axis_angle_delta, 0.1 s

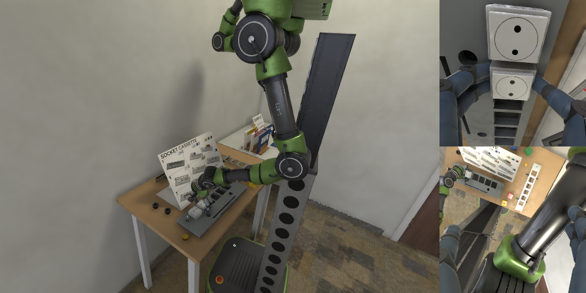R 258 -215 1630, 8 2 -100, 29 -96 0, 126, tips 0 -75 146, 12 74 147, -12 74 147. L 274 165 841, -2 -16 -99, 98 -19 1, 44, tips 0 30 144, 12 -31 146, -12 -31 146. Base. Camera -80 851 1568, 34 -82 -46, -91 -41 6

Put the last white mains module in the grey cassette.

right position: 0.0 0.0 0.0; rotation: -0.86 -0.51 0.01 0.1
left position: 0.0 0.0 -0.1; rotation: 0.19 -0.70 -0.69 0.1; gripper: 4.9; thumb: 0.0 0.3 0.0; index: 0.0 -0.3 0.0; middle: 0.0 -0.4 0.0
base: 0.0 0.0 0.0
